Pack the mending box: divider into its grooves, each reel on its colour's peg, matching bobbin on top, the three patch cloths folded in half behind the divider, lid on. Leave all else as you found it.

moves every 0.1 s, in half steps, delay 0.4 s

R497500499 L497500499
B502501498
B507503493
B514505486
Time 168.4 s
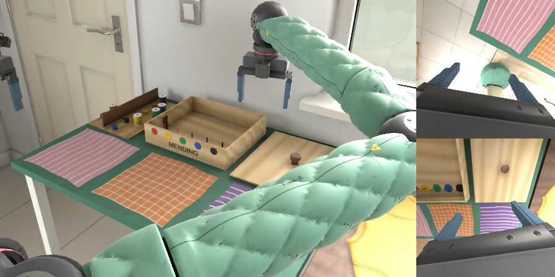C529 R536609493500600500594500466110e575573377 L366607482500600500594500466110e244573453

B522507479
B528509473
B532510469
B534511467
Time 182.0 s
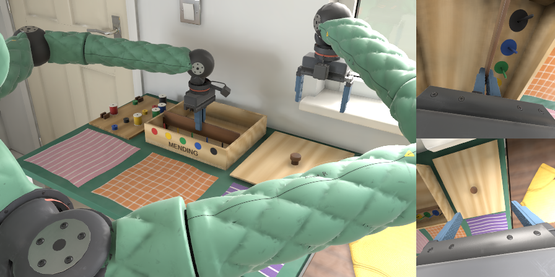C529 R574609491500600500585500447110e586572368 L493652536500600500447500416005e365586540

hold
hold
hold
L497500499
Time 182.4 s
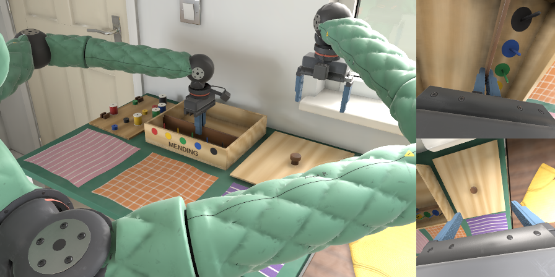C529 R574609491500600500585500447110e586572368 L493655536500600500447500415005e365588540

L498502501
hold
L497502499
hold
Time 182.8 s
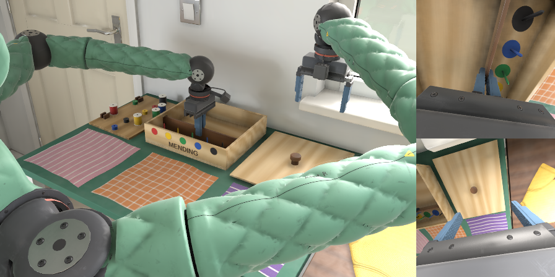C529 R574609491500600500585500447110e586572368 L493656536500600500447500416005e366588540

hold
L497502499500500500517
hold
hold
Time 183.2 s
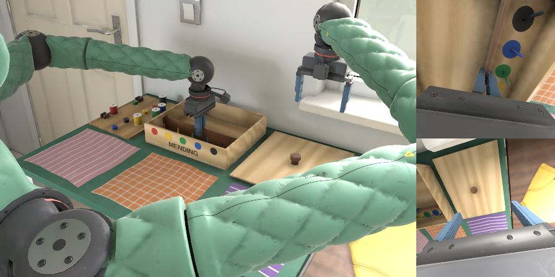C529 R574609491500600500585500447110e586572368 L493657536500600500447500415005e366588540

hold
hold
hold
L496490500
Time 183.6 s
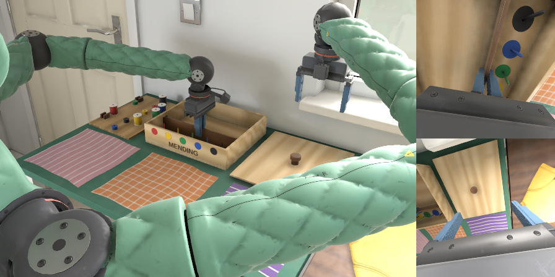C529 R574609491500600500585500447110e586572368 L493657536500600500447500415019e366589540

L496480500e523488497
L498462501
L498448501
L489438505
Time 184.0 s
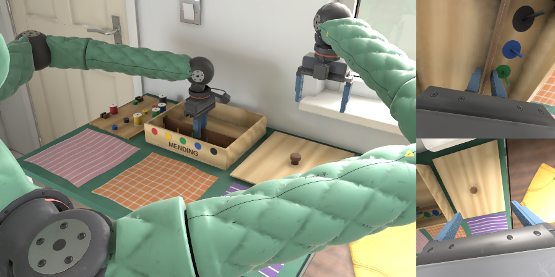C529 R574609491500600500585500447110e586572368 L493657536500600500447500415022e366589540

L474438511500500500504
L449456523e476482499
L430476534500500500508e457492501
L419492540e446502501
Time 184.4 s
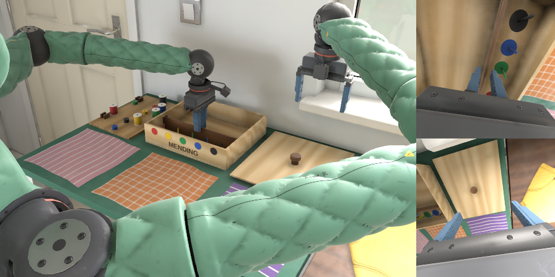C529 R574609491500600500585500447110e586572368 L493650536500600500447500415022e365585540

L416498542498500501504e444508500
L414500543e443506498
L417502541500500500503e446506496
L417500541e450504495
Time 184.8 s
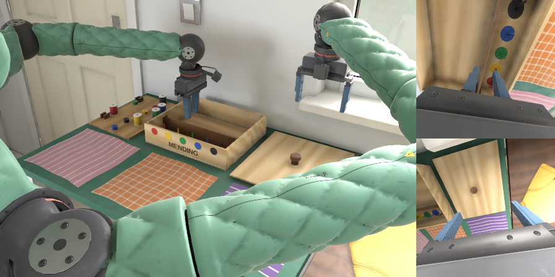C529 R574609491500600500585500447110e586572368 L484641541500600500447500415030e356581540

L414500543500500500504
L414500543
L415500540500500500503
L419504538e452506490
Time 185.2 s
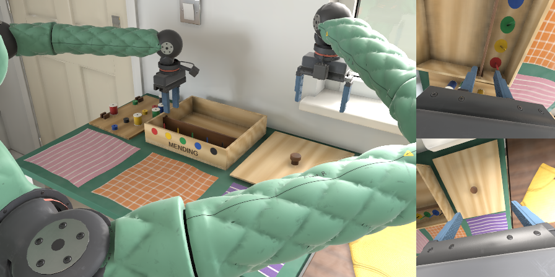C529 R573609491500600500585500447110e586572367 L467640549500600500447500416037e339581539

L424510536e461504490
L444526528
L464542517
L483550507
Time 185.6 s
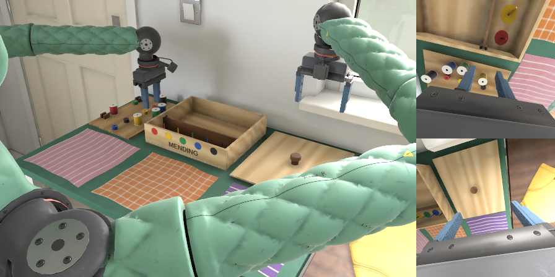C529 R573609491500600500585500447110e586573367 L450640559500600500447500416044e323584537

L493548503
L497546499
L497544499e523512508
L497536499
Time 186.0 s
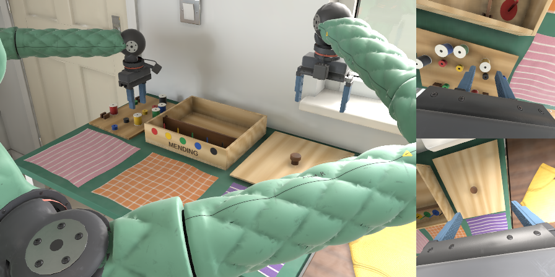C529 R574609491500600500585500447110e586573367 L438646565500600500446500416044e314586534

L497524499500500500500
L497512499
hold
hold
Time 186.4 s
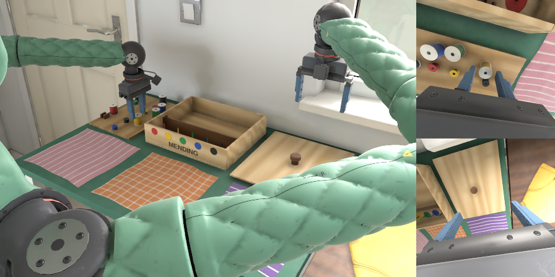C529 R574609491500600500585500447110e586573368 L437655565500600500446500416044e314590535

hold
L497500499500500500495
hold
L497500499500500500495
L498500501500500500495
hold
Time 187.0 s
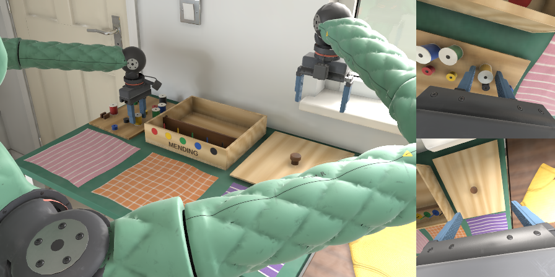C529 R574609491500600500585500447110e586573367 L437659565500600500446500416044e314591535

L497500499500500500495
L497500499500500500495
L497500499500500500495
L497500499500500500495
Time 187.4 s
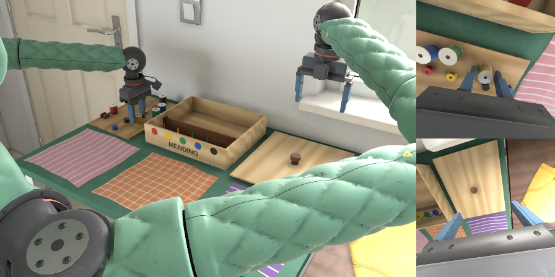C529 R574609491500600500585500447110e586573367 L437659565500600500446499416037e314591535

hold
L497500499499500498495
L498500501499500498504
hold
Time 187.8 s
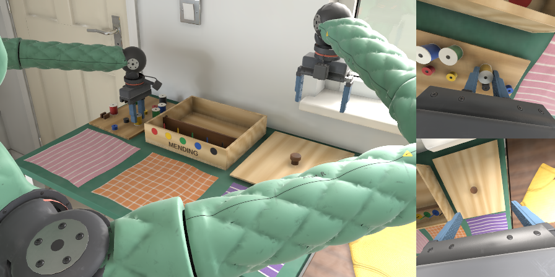C529 R574609491500600500585500447110e586573367 L437659565499600499446499416029e314591535

hold
hold
L497492499
L497482499
L497464499
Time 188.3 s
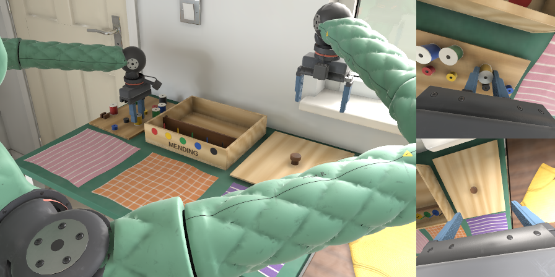C529 R574609491500600500585500447110e586573367 L437659565500600499447499416028e314591535

L497450499
L497438499e514476503
L497436499e519470503
L504434494e526468504
L515438485
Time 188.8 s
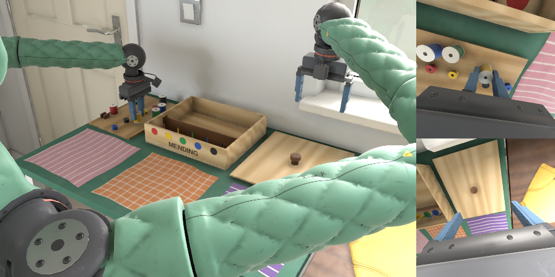C529 R574609491500600500585500447110e586573367 L437655565500600499446499416028e314590535

L539456469
L556480453
L567496444e572488517
L569500443502500499500
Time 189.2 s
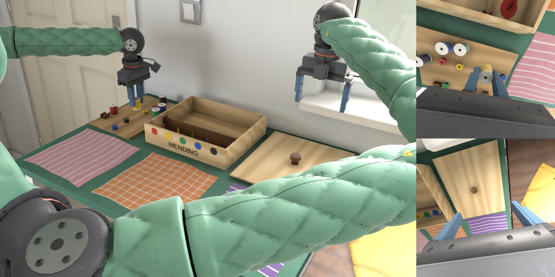C529 R574609491500600500585500447110e586573367 L438642565500600499447499416028e314584534

L567498442
L567500442
L567500442e585492512
L568500441e589490510
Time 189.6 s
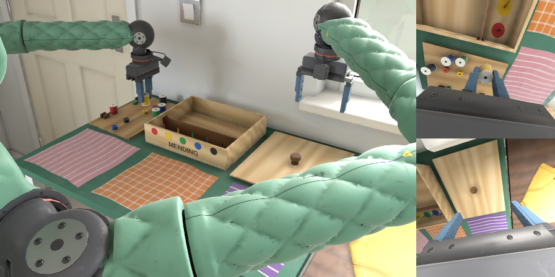C529 R574609491500600500585500447110e586573367 L449636556500600499446499416028e322581536

L564502445e586490508
L553510456
L533522471
L514530486
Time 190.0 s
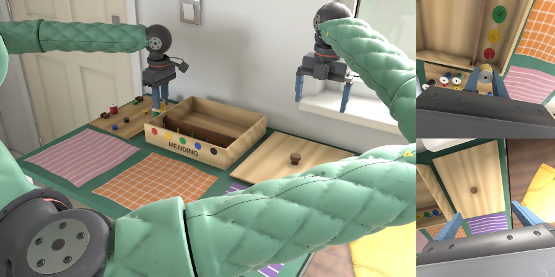C529 R574609491500600500585500447110e586573368 L463636544500600500447500415028e335580538

L498530496
L497522499
L498512501
hold
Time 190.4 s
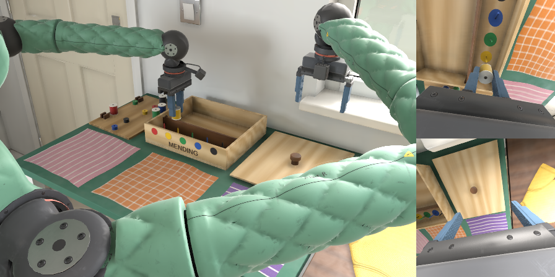C529 R574609491500600500585500447110e586573368 L475638534500600500446500416028e347579539

hold
hold
L497504499
L497508499
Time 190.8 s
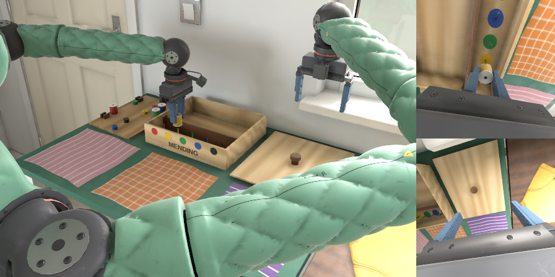C529 R573609491500600500585500447110e586572368 L475643534500600500447500416028e347581540

L497512499
L497514499
L497516499
L497516499
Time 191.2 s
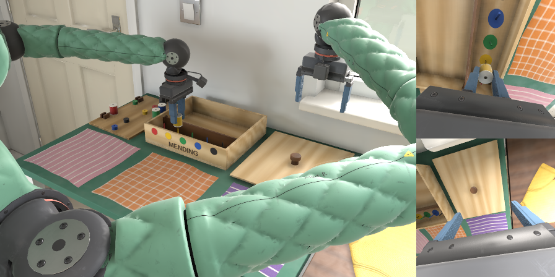C529 R574609491500600500585500447110e586573368 L475643534500600500446500416028e347582540

L497520499
L497524499
L497526499e520510502
L497528499e520510502
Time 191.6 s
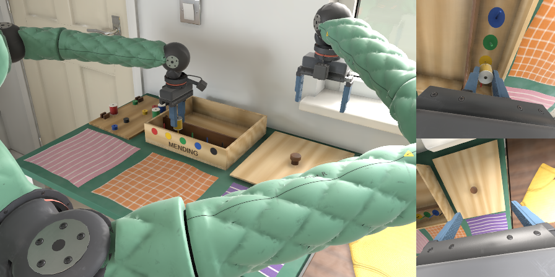C529 R574609491500600500585500447110e586572368 L475646534500600500447500415028e348583540

L497528499e520512502
L496528500
L498524501
L498516501
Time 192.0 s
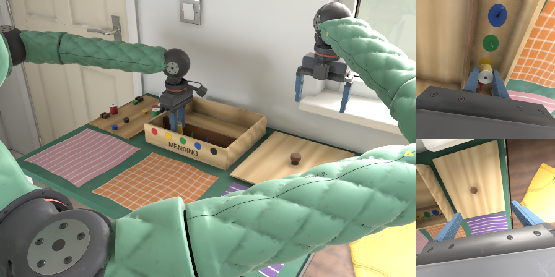C529 R574609491500600500585500447110e586572368 L475651534500600500447500415028e348585540

L497508499
L497502499
hold
hold
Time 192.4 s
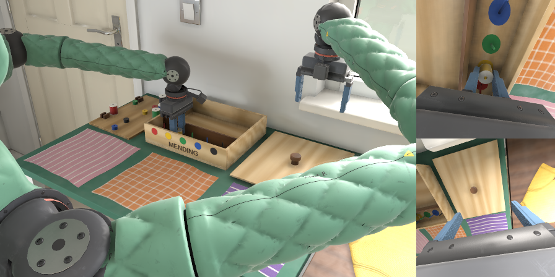C529 R574609491500600500585500447110e586572368 L475657534500600500447500415028e348588540

L497500499500500500510
hold
hold
hold
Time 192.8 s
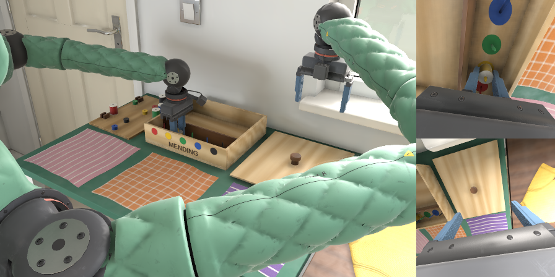C529 R574609491500600500585500447110e586572368 L475658534500600500447500415028e348588540

hold
hold
L498492501
L498480501
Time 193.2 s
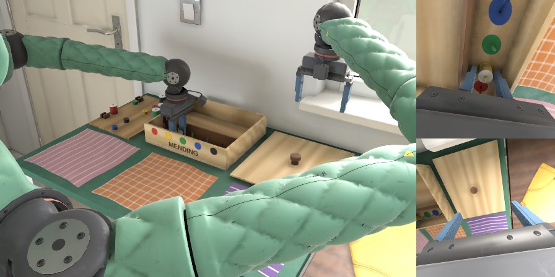C529 R574609491500600500585500447110e586572368 L475658534500600500447500415038e348588540

L497464499
L496450500
L493440503e512468497
L485436511e509466496
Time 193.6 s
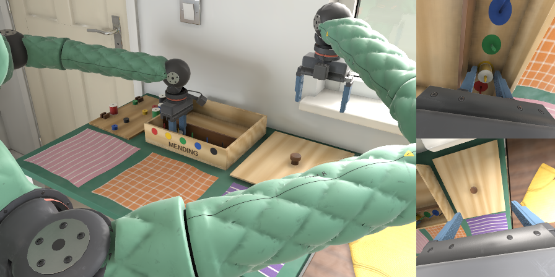C529 R574609491500600500585500447110e586572368 L475658534500600500447500416038e348588540

L465450525
L443470541
L431486553
L426496555500500500503
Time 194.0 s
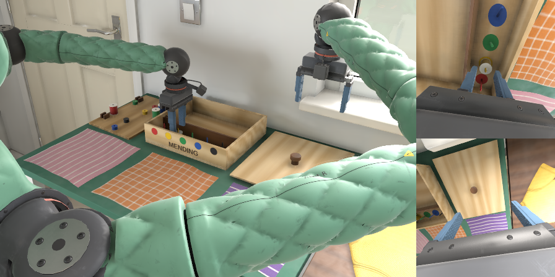C529 R574609491500600500585500447110e586572368 L475648534500600500446500416038e347583540

L426502555e458502494
L426502557
L428500556
L426500557
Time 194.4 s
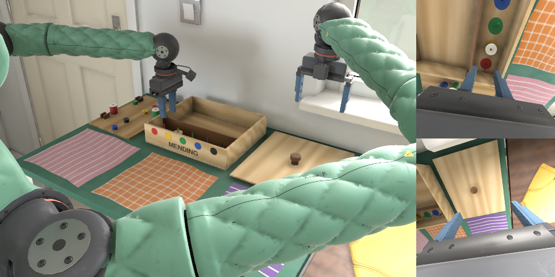C529 R573609491500600500585500447110e586572368 L465640542500600500446500416038e337581539

L427500554e459508491
L426500555e466502491
L427500554e470502491
L426500557e468506490
